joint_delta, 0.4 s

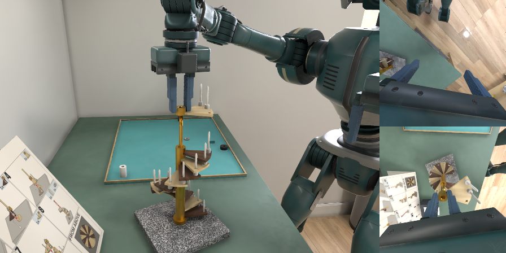R joints 107 19 -94 53 -78 101 141, 588 -155 321, 0 0 -100, -96 27 0, 22. L joints 98 47 -75 117 -76 106 -107, 378 174 292, 0 0 -100, 0 100 0, 110. Torso joints 362. Base. Camera 936 307 504, -59 -72 -37, -78 62 2

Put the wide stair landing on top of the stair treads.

R483511495524494479511478 B500500500
